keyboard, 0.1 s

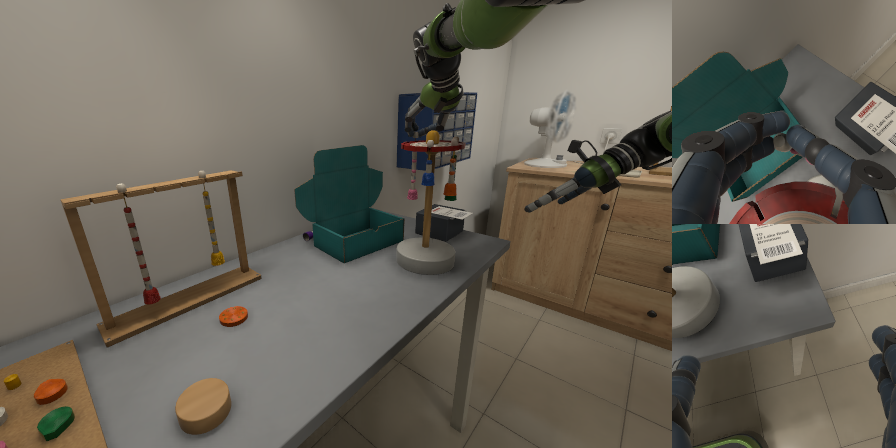R 500 229 730, -40 71 58, 83 0 56, 126, tips 0 -75 146, 12 74 147, -12 74 147. L 213 63 862, -26 70 66, 93 36 -1, 2, tips 0 11 145, 12 -5 145, -12 -13 147. Base. Camera 396, -1 35 94, 100 4 0

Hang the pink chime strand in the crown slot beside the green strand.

L> d10 s2 e1 x2 middle 0 -1 1
